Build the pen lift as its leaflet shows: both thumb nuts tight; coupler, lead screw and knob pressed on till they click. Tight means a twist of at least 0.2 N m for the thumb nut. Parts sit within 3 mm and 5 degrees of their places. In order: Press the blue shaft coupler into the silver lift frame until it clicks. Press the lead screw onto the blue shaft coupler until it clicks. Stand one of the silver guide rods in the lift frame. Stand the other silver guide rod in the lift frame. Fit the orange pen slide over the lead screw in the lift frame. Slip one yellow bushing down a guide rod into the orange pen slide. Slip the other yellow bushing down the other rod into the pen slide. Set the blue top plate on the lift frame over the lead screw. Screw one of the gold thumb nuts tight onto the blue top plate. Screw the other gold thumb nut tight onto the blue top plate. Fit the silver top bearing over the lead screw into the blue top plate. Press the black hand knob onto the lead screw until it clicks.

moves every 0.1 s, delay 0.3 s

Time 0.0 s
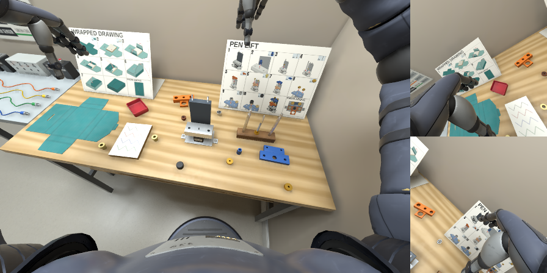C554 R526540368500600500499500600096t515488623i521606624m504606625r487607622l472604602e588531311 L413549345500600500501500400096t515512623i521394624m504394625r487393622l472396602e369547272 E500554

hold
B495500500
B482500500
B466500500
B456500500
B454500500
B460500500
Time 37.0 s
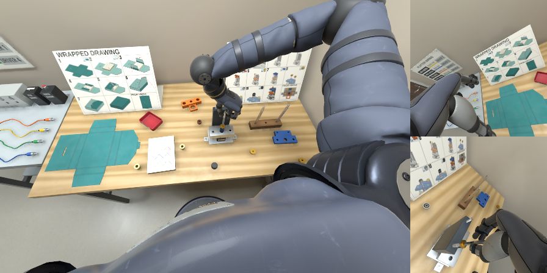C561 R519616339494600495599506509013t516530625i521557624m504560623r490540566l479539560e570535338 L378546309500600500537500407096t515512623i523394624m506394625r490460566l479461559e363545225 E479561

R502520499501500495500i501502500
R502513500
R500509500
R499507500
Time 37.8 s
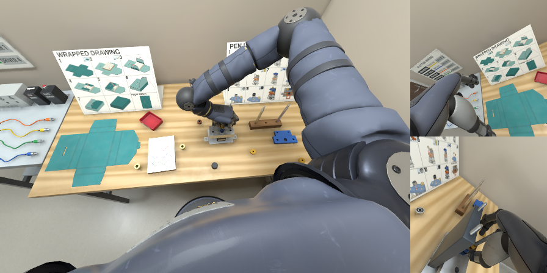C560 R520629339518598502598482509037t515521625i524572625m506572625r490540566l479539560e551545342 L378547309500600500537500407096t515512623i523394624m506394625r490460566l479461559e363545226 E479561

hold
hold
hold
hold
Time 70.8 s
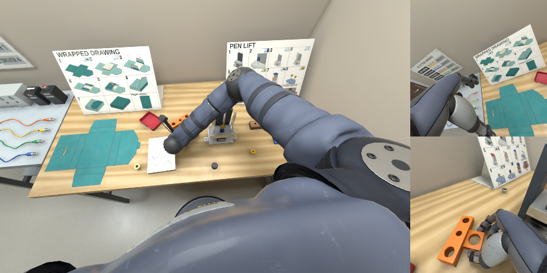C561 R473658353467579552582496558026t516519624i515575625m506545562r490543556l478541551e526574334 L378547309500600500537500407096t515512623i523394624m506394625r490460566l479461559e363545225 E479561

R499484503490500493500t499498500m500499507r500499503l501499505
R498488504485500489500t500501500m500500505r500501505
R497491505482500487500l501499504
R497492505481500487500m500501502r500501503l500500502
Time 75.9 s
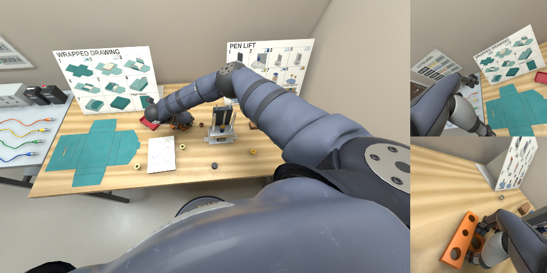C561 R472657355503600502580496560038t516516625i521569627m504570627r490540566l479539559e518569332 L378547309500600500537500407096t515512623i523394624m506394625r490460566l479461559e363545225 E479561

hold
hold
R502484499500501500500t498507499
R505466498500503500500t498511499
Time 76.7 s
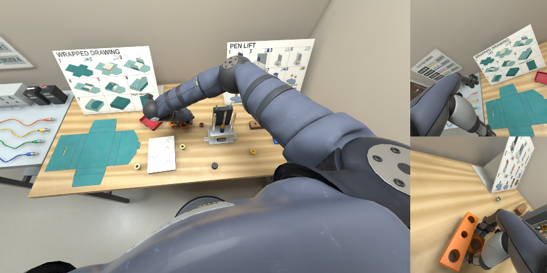C561 R473650355503600502581496558038t515513625i521566626m503566626r490540566l479539559e521565334 L378547309500600500537500407096t515512623i523394624m506394625r490460566l479461559e363545225 E479561

R514439492500507500500e515454503
R516440491501507500500e513443498
R523446487501509500500e514437492
R533455482501512500500e518437487
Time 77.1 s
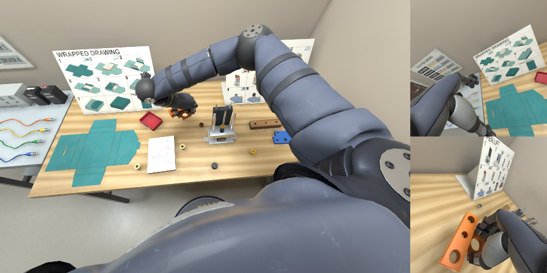C561 R478624352502600503586497550037t515516625i521567626m503568627r490540566l479539559e530549339 L378547309500600500537500407096t515512623i523394624m506394625r490460566l479461559e363545225 E479561

R544473476501514500500e526453489
R552491471501515500500e535476495
R556500470501515500500e540490498
R554503472501515500500e540495498
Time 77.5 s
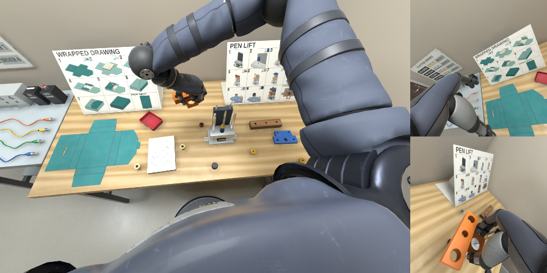C561 R489601346501600506593496538037t515517625i521568626m503568627r490540566l479539559e537523336 L378547309500600500537500407096t515512623i523394624m506394625r490460566l479461559e363545225 E479561

R542507477501512500500
R527509484500508499500
R513506492
hold
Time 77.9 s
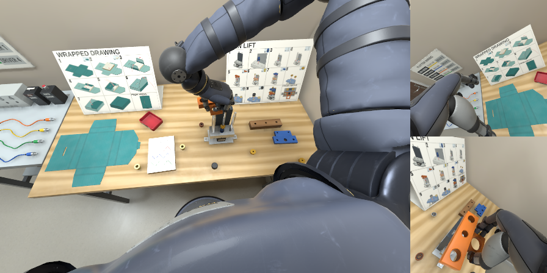C561 R512599334502600508599497516037t515517625i521568626m503568627r490540566l479539559e554516334 L378547309500600500537500407096t515512623i523394624m506394625r490460566l479461559e363545225 E479561

R500501500500501500500
hold
hold
R502500500498500500500
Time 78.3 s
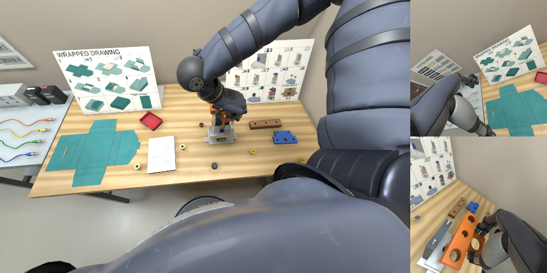C561 R520602329503600508599496510037t515517625i521568626m503568627r490540566l479539559e559517334 L378547309500600500537500407096t515512623i523394624m506394625r490460566l479461559e363545225 E479561

R503500501496501499500
hold
R501501501499500500500
R501504500
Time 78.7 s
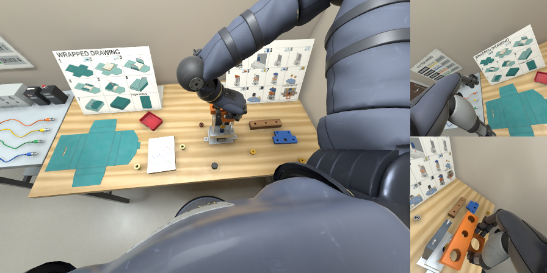C561 R520602329503600507600497509037t515517625i521568626m503568627r490540566l479539559e559517334 L378547309500600500537500407096t515512623i523394624m506394625r490460566l479461559e363545225 E479561

R500507500
R500512500
R500519500
R500527500
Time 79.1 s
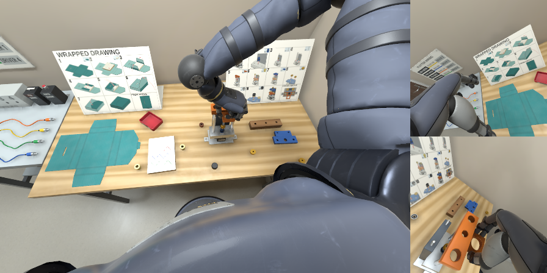C561 R521603330504600504600496508037t515517625i521568626m503568627r490540566l479539559e560518335 L378547309500600500537500407096t515512623i523394624m506394625r490460566l479461559e363545225 E479561

R500534500
R500537500
R500536500e488520506
R500525499
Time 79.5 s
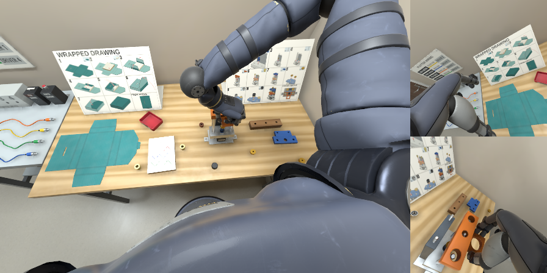C561 R520611330504600504600496508037t515517625i521568626m503568627r490540566l479539559e557523337 L378547309500600500537500407096t515512623i523394624m506394625r490460566l479461559e363545225 E479561

R500514499
R500508500
R501507500
hold
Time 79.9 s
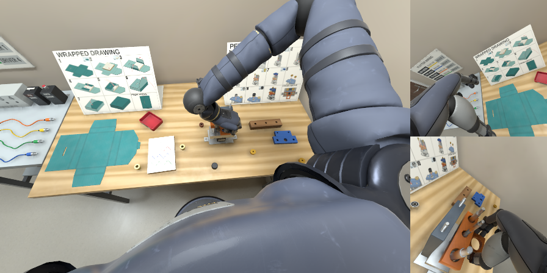C561 R520626330504600504600496508037t515517625i521568626m503568627r490540566l479539559e553532339 L378547309500600500537500407096t515512623i523394624m506394625r490460566l479461559e363545225 E479561

R500501500
hold
hold
Rt499504500i500491498m501493498
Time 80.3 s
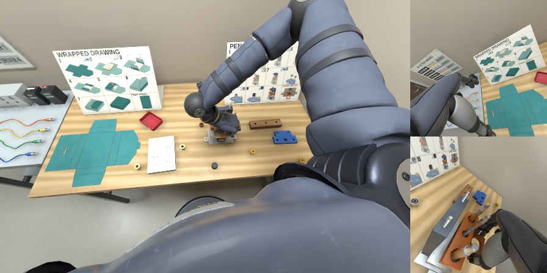C561 R520629330504600504600496508037t515517625i521568626m503568627r490540566l479539559e552534340 L378547309500600500537500407096t515512623i523394624m506394625r490460566l479461559e363545225 E479561

Rt500501500i500497499m500498499
Rt500499500i500501500m500501500
R500498499t500500499i500504500m499503500
R499488496500499500500t500499499i499504500m499504500
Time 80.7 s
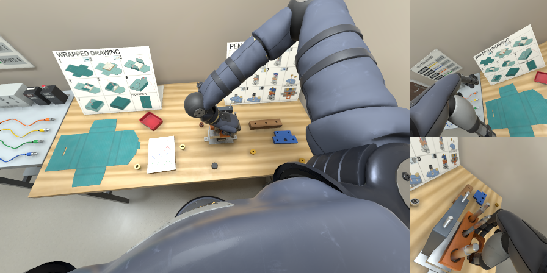C561 R520629330504600504600496508038t514515625i521567626m503568627r490540566l479539559e552535340 L378547309500600500537500407096t515512623i523394624m506394625r490460566l479461559e363545225 E479561

R496479489501497500500t500497500i499505500m499505500
R490485472502491500500t500494500i501512499m501512499
R483496458502485499500t500498500i502510499m503509499
R471506460502482499500t500502500i503506499
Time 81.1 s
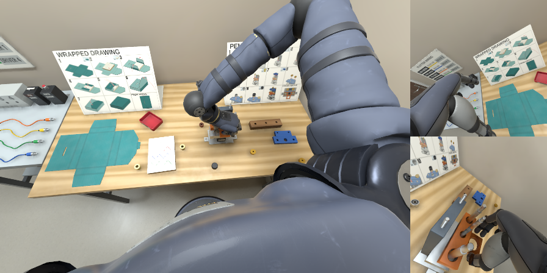C561 R520626328503600504599496509043t515513624i520571626m502571627r490540566l479539559e552533340 L378547309500600500537500407096t515512623i523394624m506394625r490460566l479461559e363545225 E479561

R459512472502482499500i502501500m503501499e446525496
R452516484502483499500e450529493
R451518494503483500500e451521487
R453520506503483501500
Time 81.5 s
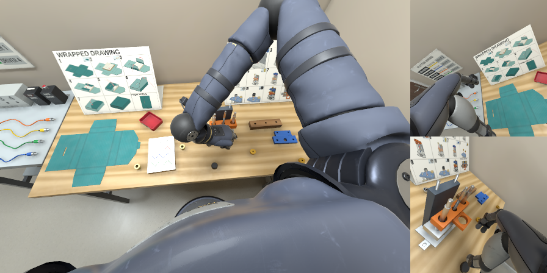C560 R512624315503600508596495529056t515510624i522581625m505581626r490540566l479539559e537533339 L378547309500600500537500407096t515512623i523394624m506394625r490460566l479461559e363545225 E479561

R455522517502483501500e478519492
R459523526502484501500e493530497 Le500502501
R464523529502485501500e501535500
R475523523502489502500e504532500
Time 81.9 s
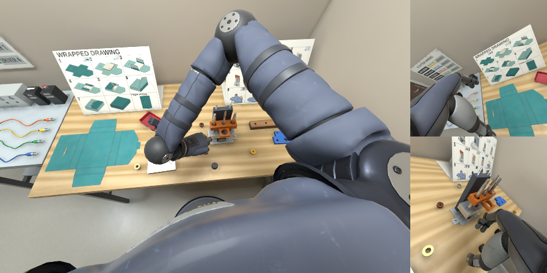C560 R488633313501599513583492555054t515513624i523581625m506581625r490540566l479539559e516543334 L378547309500600500537500407096t515512623i523394624m506394625r490460566l479461559e363545225 E479561

R486521515502493501500e504528499
R494512507
R499503503501499501500
hold
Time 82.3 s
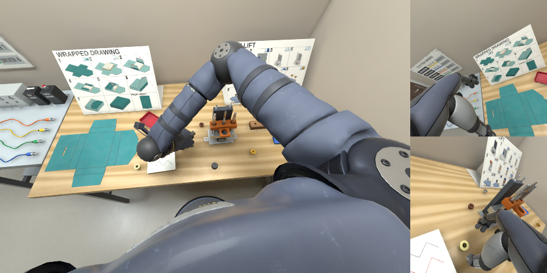C561 R475642322497599515572492569054t515513624i523581625m506581625r490540566l479539559e514557332 L378547309500600500537500407096t515512623i523394624m506394625r490460566l479461559e363545225 E479561

hold
hold
hold
R500510500t500505500i501495500m500495500
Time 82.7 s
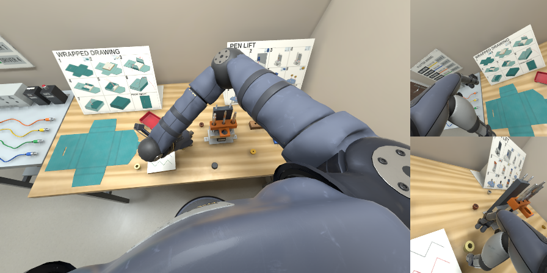C561 R473645324496599516570491571054t515513624i523581625m506581625r490540566l479539559e514561333 L378546309500600500537500407096t515512623i523394624m506394625r490460566l479461559e363545226 E479561

R500519500
R500521500t500505500i500495500m500495500e503521497
R500517500t500504500i500495500m500495500e507523498
R501510500t500504500e505514499
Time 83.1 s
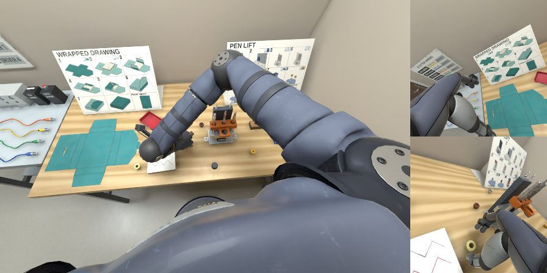C561 R473647324496599516570491571052t515514624i523580626m506580625r490540566l479539559e514562332 L378546309500600500537500407096t515512623i523394624m506394625r490460566l479461559e363545226 E479561

Rm500499500r500500499
Rm500499500r500501500
Rt500504500i500497500m500498500r500500499
Rt501505500i498497500m498497501r500500501
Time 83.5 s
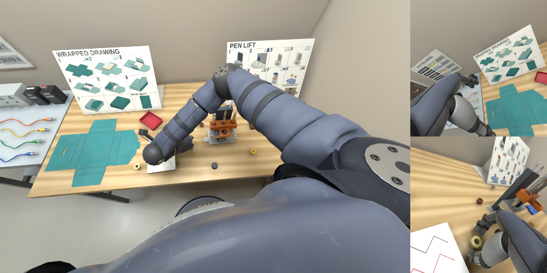C561 R473654324496599516570491571039t515519624i524573626m506573625r490540566l479539559e515569331 L378546309500600500537500407096t515512623i523394624m506394625r490460566l479461559e363545225 E479561

Rt501506500m498497501
Ri498497500m498497501
Rm499497501
Ri500497500m499497501
Ri500497500m500497500r500500499
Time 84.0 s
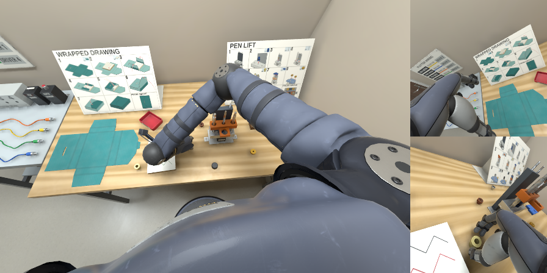C561 R473654324496599516570491571030t516525624i522570625m505570626r490540566l479539559e516570331 L378546309500600500537500407096t515512623i523394624m506394625r490460566l479461559e363545226 E479561

Ri500497500m500496500
Ri500497500m500496500
Ri500497500m500496500
Ri500497500m500495499
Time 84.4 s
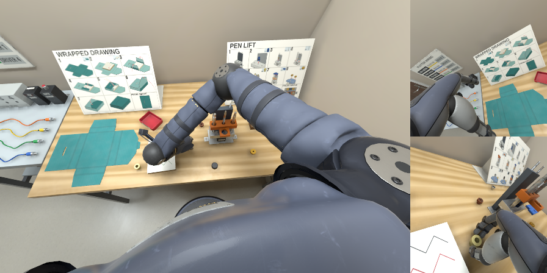C561 R473654324496599516570491571024t516527624i522566626m504566627r490540566l479539559e516569331 L378546309500600500537500407096t515512623i523394624m506394625r490460566l479461559e363545226 E479561

Rm500495499
Rt500501500i499497500m500495499
Rt500502499i499497500m501495498
R501498500t500504499m501494497
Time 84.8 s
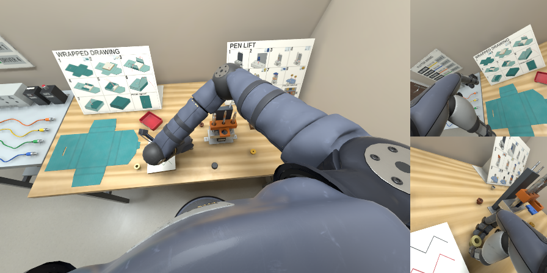C561 R473654324496599516570491571021t516527625i522563626m504561626r490540566l479539559e516569331 L378546309500600500537500407096t515512623i523394624m506394625r490460566l479461559e363545226 E479561

R502487500t499506499i500497500m501494497
R504472501t499508499i500497500
R508458503500501500500t499509499
R512450503499502500500t499510498i500495499m500495498
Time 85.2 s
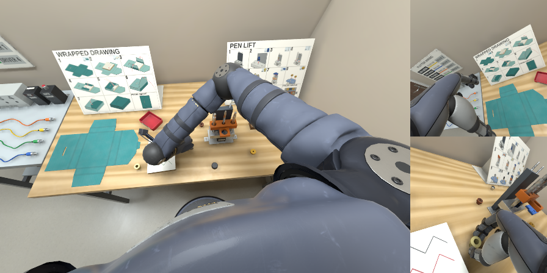C561 R473654324496599516570491571019t516525625i521561626m504558626r490540566l479539559e516569331 L378546309500600500537500407096t515512623i523394624m506394625r490460566l479461559e363545226 E479561

R514446504499502500500e513455509
R515445504500502500500e510441505
R514444504500502500500e512442501
R514445504500502499500e515442497
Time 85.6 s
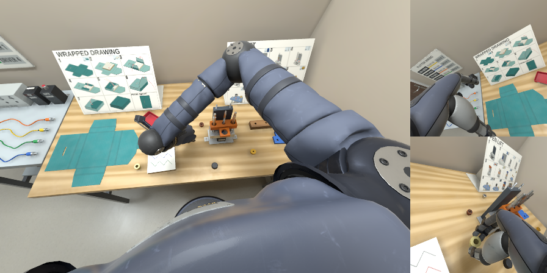C561 R477634325496599516571492570018t516526625i521560627m504558625r490540566l479539559e521558336 L378546309500600500537500407096t515512623i523394624m506394625r490460566l479461559e363545226 E479561

R518447505500503499500e521447495
R524451506500503499500e526445490
R536465509500504499500e534448488
R547480513500505500500e545466492
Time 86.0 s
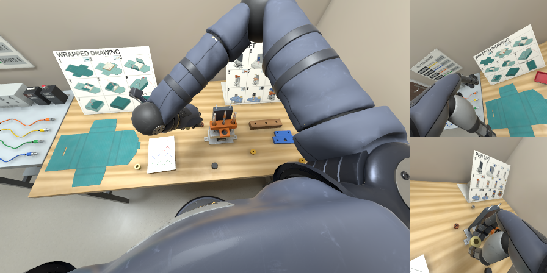C561 R484610327496599516573492568018t516526625i522560627m504558625r490540566l479539559e527533337 L378547309500600500537500407096t515512623i523394624m506394625r490460566l479461559e363545225 E479561

R553492515499504500500e554486497
R555499515499504499500e556497498
R554505515500505499500e555504497
R550509514501504500500
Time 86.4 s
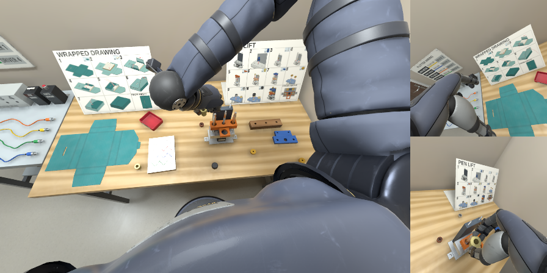C560 R501596332497599517577492563018t516526625i522560627m504558625r490540566l479539559e543513333 L378547309500600500537500407096t515512623i523394624m506394625r490460566l479461559e363545226 E479561

R538513510501503500500e541516498
R525514505500502499500e523516500
R512510503
hold
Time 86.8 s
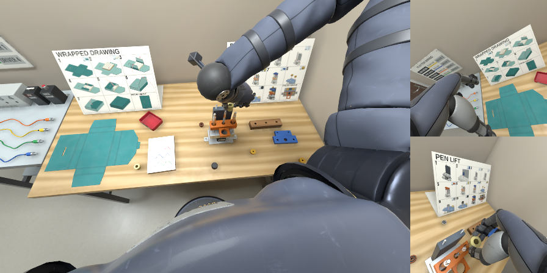C561 R524599338498599516581492558018t516526625i522560627m504558625r490540566l479539559e568514331 L378546309500600500537500407096t515512623i523394624m506394625r490460566l479461559e363545225 E479561

hold
hold
R500500499502501502500
R501500499503501504500
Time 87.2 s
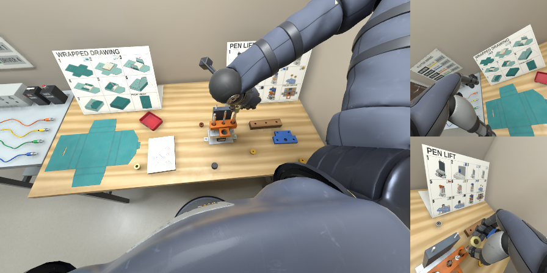C561 R529602339499599516581492557018t516526625i522560627m504558625r490540566l479539559e575518331 L378547309500600500537500407096t515512623i523394624m506394625r490460566l479461559e363545225 E479561

R501500499504500504500
R501500500504500504500
R501501499504500504500
R501501499504500503500
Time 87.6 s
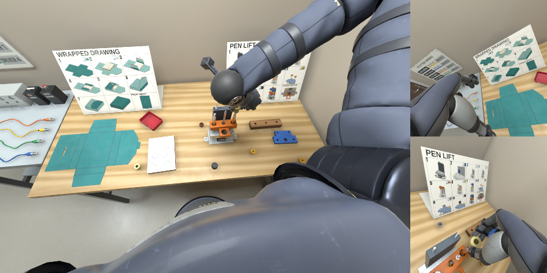C561 R529602339495598519582493556018t516526625i522560627m504558625r490540566l479539559e576519331 L378547309500600500537500407096t515512623i523394624m506394625r490460566l479461559e363545225 E479561

R501501499502500502500
R500501500
R500503501
R500505500
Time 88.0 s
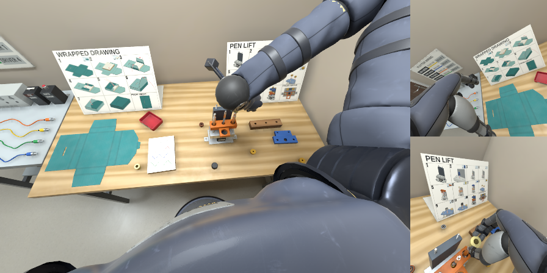C561 R529603339490596525582494556018t516526625i522560627m504558625r490540566l479539559e578520331 L378547309500600500537500407096t515512623i523394624m506394625r490460566l479461559e363545225 E479561

R500510500
R500516500
R500515500
R500512500
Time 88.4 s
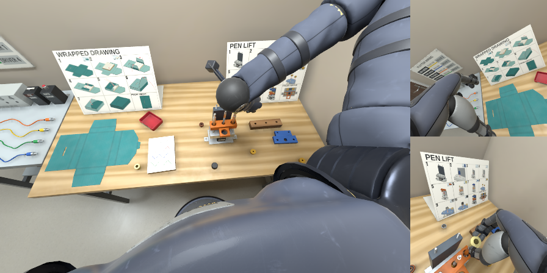C561 R529604339490596525583494556018t516526625i522560627m504558625r490540566l479539559e578521331 L378547309500600500537500407096t515512623i523394624m506394625r490460566l479461559e363545225 E479561

R500514499
R500519499
R500520500
R500519500
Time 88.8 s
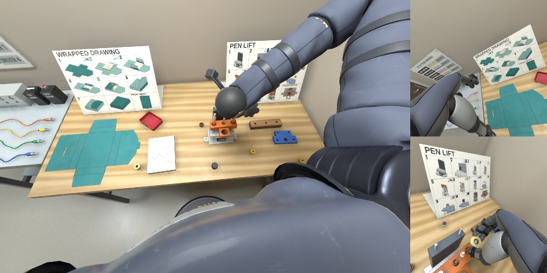C561 R529611339490596525583494556018t516526625i522560627m504558625r490540566l479539559e575524333 L378547309500600500537500407096t515512623i523394624m506394625r490460566l479461559e363545225 E479561

R500515500
R500510500
R500508500
R501508499
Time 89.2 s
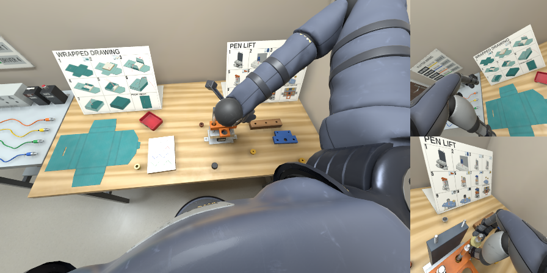C561 R529620339490596525583494556018t516526625i522560627m504558625r490540566l479539559e572530336 L378547309500600500537500407096t515512623i523394624m506394625r490460566l479461559e363545225 E479561

Rt498502499m500498500
hold
R499500500
Rt499505499m500498499
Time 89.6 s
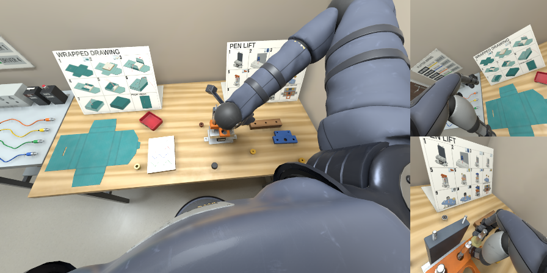C560 R529623339490596525583494556018t515527625i522561627m504558626r490540566l479539559e571533337 L378546309500600500537500407096t515512623i523394624m506394625r490460566l479461559e363545226 E479561

Rt500507499i500497499
R500500500t501506499i500498499 L502502499t500496501i501507501m500504500
Rt500502500i500499500m500499500 L507514498501500498500t500488501i501515501m500512500
Rt500499500i500501500m500501500e503503500 L513529497502499497500i500514501m500512500
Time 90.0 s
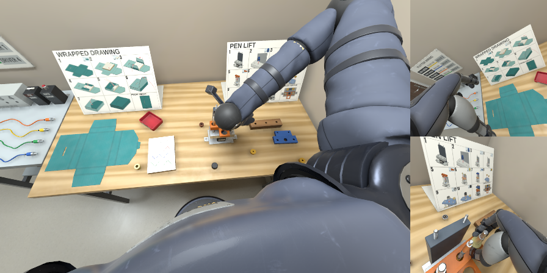C561 R529623339490596525583494556019t514525625i521559626m504558626r490540566l479539559e571533337 L378547309500600500537500407096t515512623i523394624m506394625r490460566l479461559e363545225 E479561

Rt500497500i499502500m500502500e506506500 L519542495503498496500t500487500i500511500m500512500
R500498500t500496500i499503500m500504500 L524550494504498494500t500488500i500511500m500512500
R500485500t500495500i499504500m500504500e509494497 L526553494504499493500t500487500i500511500m500512500
R500471500t501490499i500515499m500515499 L525553494504499494500t500487500i500511500m500512500
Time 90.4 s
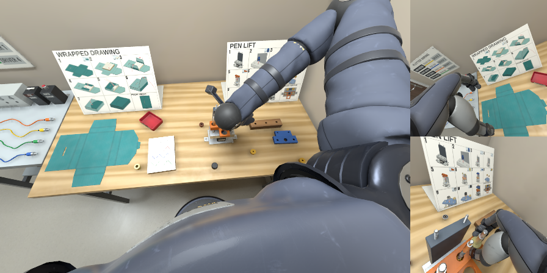C561 R529623339490596525582494556021t514524625i522561627m504559626r490540566l479539559e571534337 L382556308503600502538501407078t515501624i524409626m506405625r490460566l479461559e363548222 E479561

R501464500t501484500i501521499m501521500 L525554494504498494500t500489500i500506500m500512500
R505462503499502499500t501479500i502525499m502524500 L526554493504498494500t500492500i500506500m500505500
R520472514496508499500t501480500i502525499m502526499 L526553494504499494500t500498500m500505500
R537485527493515498500t500485499i502515500m501519499 L526553494505499494500t500498500
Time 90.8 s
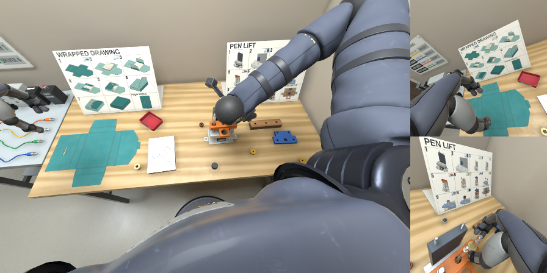C561 R529617339490596525583494556033t514518625i521567626m504566626r490540566l479539559e575532336 L392577306511599507540502408052t515487624i524421626m506419625r490460566l479461559e363553210 E479561

R546495533492519498500t500494499i501509499 L527554494505498494500t500493499i500505499m500505499r500500499l500500499
R547501534492519498500t500499500i501503500e531506482 L526554494504498494500t500498500i500501500m500501500r501500500l501500500
R543512532491518499500i500502500e521510488 L525554494504499494500r500500501
R538523528492517499500m501500500e515521495 L524554494504499494500i500498500r500500501l500500501e503523508
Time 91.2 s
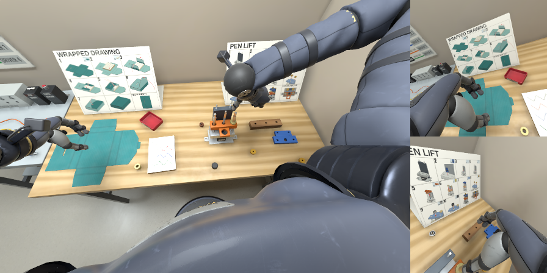C560 R540604347495598518590496543091t515493624i523599626m506599625r490540566l479539559e589526328 L406604303521597515542505410038t515480624i524427626m506427625r490460566l479461559e364557204 E479561

R531536522494515499500e507528502 L524554494504498494500
R525545518495513500500e500529506 L524552495505498495500t500501500
R519541513496509500500 L518544496504498497500
R512530509498506500500 L511533497502499498500
